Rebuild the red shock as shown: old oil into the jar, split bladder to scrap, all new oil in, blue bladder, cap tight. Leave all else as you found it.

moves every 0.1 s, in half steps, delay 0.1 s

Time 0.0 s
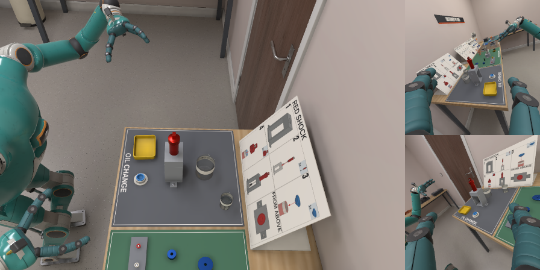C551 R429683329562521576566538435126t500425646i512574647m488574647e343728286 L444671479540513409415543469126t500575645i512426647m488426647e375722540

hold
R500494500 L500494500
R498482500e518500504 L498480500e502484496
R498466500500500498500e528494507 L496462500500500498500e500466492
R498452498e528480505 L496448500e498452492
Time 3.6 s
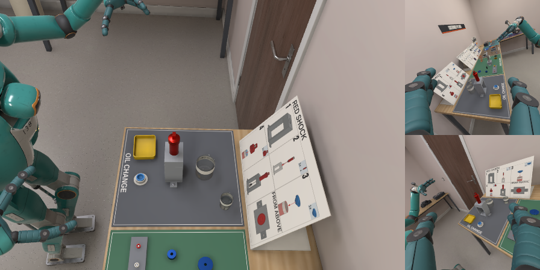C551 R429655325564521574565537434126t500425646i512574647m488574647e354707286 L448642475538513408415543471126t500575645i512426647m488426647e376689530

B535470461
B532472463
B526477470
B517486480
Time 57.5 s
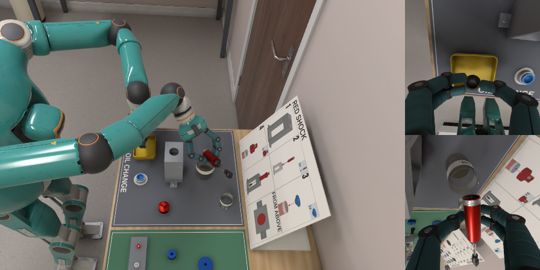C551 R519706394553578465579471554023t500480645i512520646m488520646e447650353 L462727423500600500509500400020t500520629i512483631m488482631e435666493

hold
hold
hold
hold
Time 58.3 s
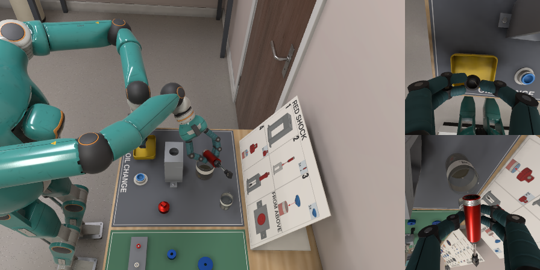C551 R519706394553578465579471554023t500480645i512520646m488520646e447650353 L462727423500600500509500400020t500520629i512483631m488482631e435666493

hold
hold
hold
hold
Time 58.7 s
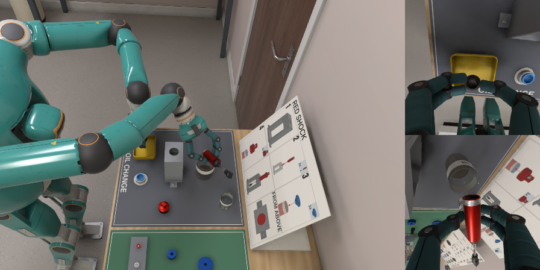C551 R519706394553578465579471554023t500480645i512520646m488520646e447650353 L462727423500600500509500400020t500520629i512483631m488482631e435666493

hold
hold
hold
hold
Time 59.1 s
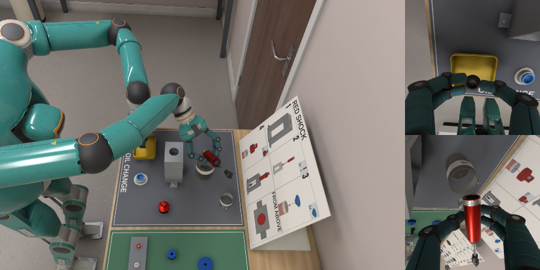C551 R519706394553578465579471554023t500480645i512520646m488520646e447650353 L462727423500600500509500400020t500520629i512483631m488482631e435666493

hold
hold
hold
hold
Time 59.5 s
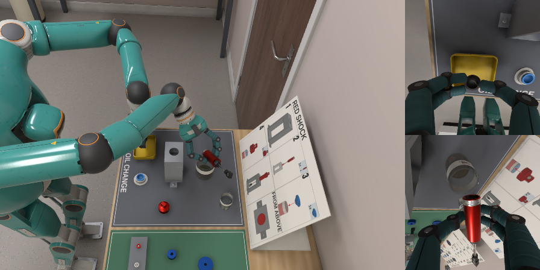C551 R519706394553578465579471554023t500480645i512520646m488520646e447650353 L462727423500600500509500400020t500520629i512483631m488482631e435666493

hold
hold
hold
hold
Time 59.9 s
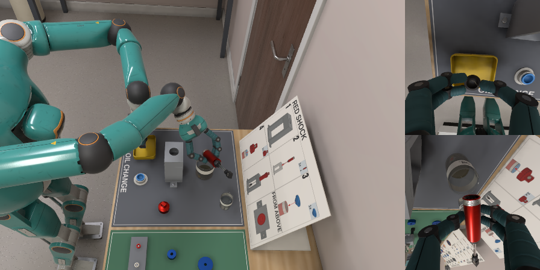C551 R519706394553578465579471554023t500480645i512520646m488520646e447650353 L462727423500600500509500400020t500520629i512483631m488482631e435666493

hold
hold
hold
hold
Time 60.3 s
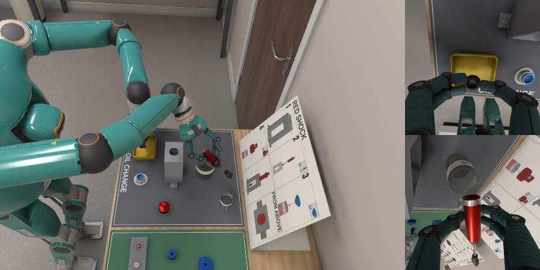C551 R519706394553578465579471554023t500480645i512520646m488520646e447650353 L462727423500600500509500400020t500520629i512483631m488482631e435666493

hold
hold
hold
hold
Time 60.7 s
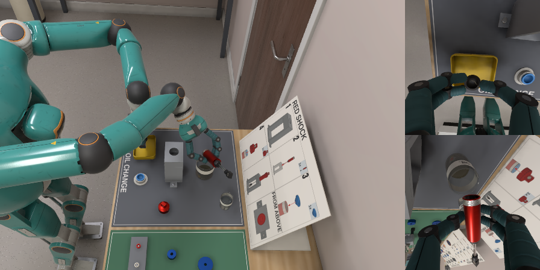C551 R519706394553578465579471554023t500480645i512520646m488520646e447650353 L462727423500600500509500400020t500520629i512483631m488482631e435666493

hold
hold
hold
hold
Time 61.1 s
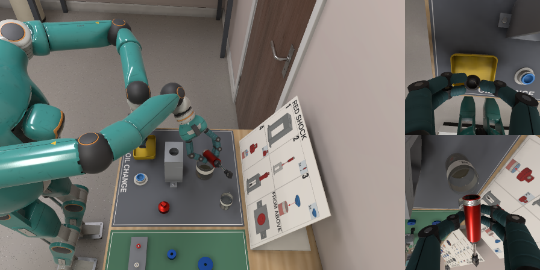C551 R519706394553578465579471554023t500480645i512520646m488520646e447650353 L462727423500600500509500400020t500520629i512483631m488482631e435666493

hold
hold
hold
hold
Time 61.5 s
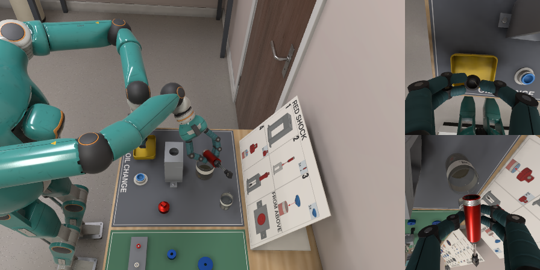C551 R519706394553578465579471554023t500480645i512520646m488520646e447650353 L462727423500600500509500400020t500520629i512483631m488482631e435666493

hold
hold
hold
R500500498506502504500 L502510500
